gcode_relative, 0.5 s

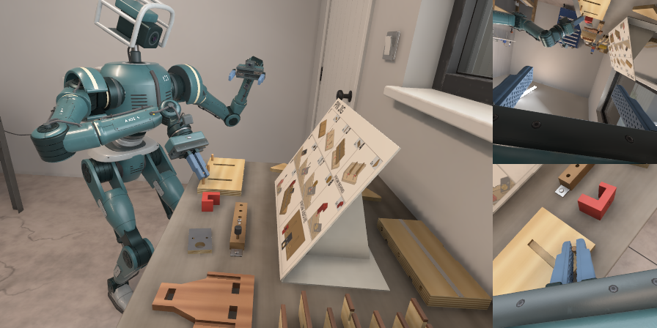R 548 -150 887, 72 -5 -69, -7 -100 0, 7. L 309 309 1089, 44 -87 -22, 89 46 -6, 110. Base. Camera 1131 -699 1240, -57 73 -37, 77 63 5

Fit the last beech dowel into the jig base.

T1 G91 G1 X-1.2 Y0.3 Z-14.2 A-0.3 B0.4 C0.0 S0.2
